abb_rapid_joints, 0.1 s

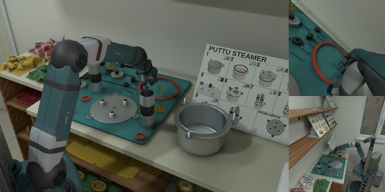R joints -32 22 97 25 0, 563 331 64, 0 -1 -100, 85 53 0, 13, tips 17 27 106, 17 67 107, 6 43 74. Torso joints 474. Base. Camera 60 -690 781, 35 75 -56, 90 -43 -2
MoveAbsJ [-31.9,21.6,97.0,24.7,-0.3], vmax, fine, tool0;
g_MoveTo 13.0;
Set_thumb [17.1,27.0,106.1];
Set_index [17.3,66.9,107.4];
Set_middle [6.1,43.2,73.9];
Set_torso [474.3];
Set_base [0.0,0.0,0.0];

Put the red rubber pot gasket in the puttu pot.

MoveAbsJ [-32.4,23.4,98.9,20.8,0.3], vmax, fine, tool0;
g_MoveTo 12.8;
Set_thumb [17.0,26.8,106.3];
Set_index [16.8,67.0,107.3];
Set_middle [6.0,43.2,74.0];
Set_base [0.3,0.0,0.0];
